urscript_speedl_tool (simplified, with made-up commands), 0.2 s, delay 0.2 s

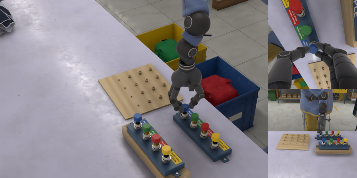R 152 1131 1311, 1 100 0, -100 1 -10, 18, tips 0 -21 176, 15 20 178, -15 19 178. Base. Camera 2124, -3 62 78, 100 4 0

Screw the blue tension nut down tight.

speedl(in_tool([0.004, 0.000, 0.001, -0.01, -0.02, 1.77]), a=5)
rq_move(250)
set_thumb([0.000, 0.016, -0.006])
set_index([0.000, -0.013, -0.006])
set_middle([0.000, -0.010, -0.004])
set_base([0.000, 0.000, 0.00])
